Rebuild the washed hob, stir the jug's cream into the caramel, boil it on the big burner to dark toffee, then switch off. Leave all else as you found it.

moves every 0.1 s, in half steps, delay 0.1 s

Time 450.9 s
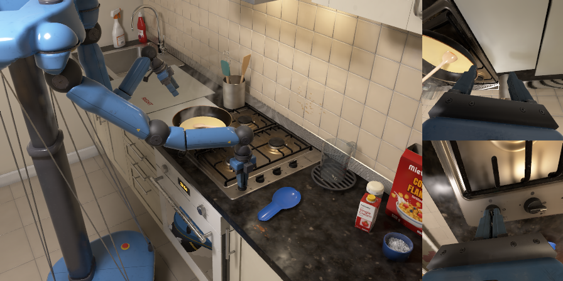C533 R527756572500600500585500553009e449687563 L455721713550587502496500600070e378717667

hold
hold
hold
hold
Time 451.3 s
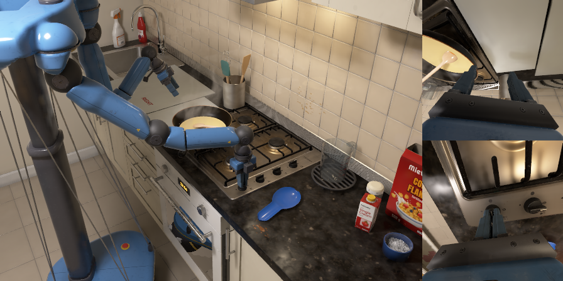C533 R527756572500600500585500553009e449687563 L455721713550587502496500600070e378717667

hold
hold
hold
hold
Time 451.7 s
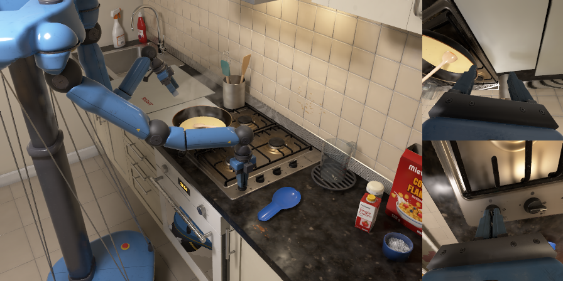C533 R527756572500600500585500553009e449687563 L455721713550587502496500600070e378717667

hold
hold
hold
hold
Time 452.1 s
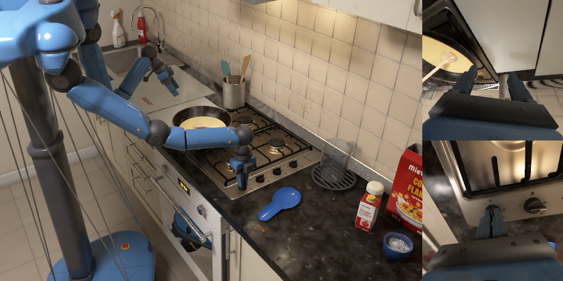C533 R527756572500600500585500553009e449687563 L455721713550587502496500600070e378717667

hold
hold
hold
hold
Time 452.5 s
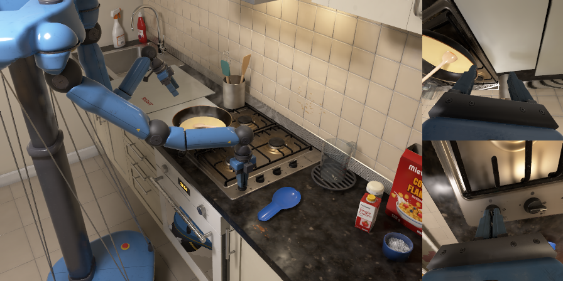C533 R527756572500600500585500553009e449687563 L455721713550587502496500600070e378717667

hold
hold
hold
hold
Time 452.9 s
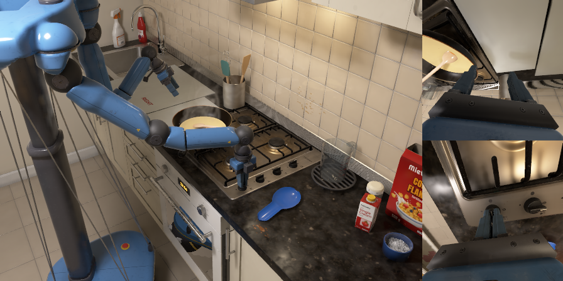C533 R527756572500600500585500553009e449687563 L455721713550587502496500600070e378717667

hold
hold
hold
hold
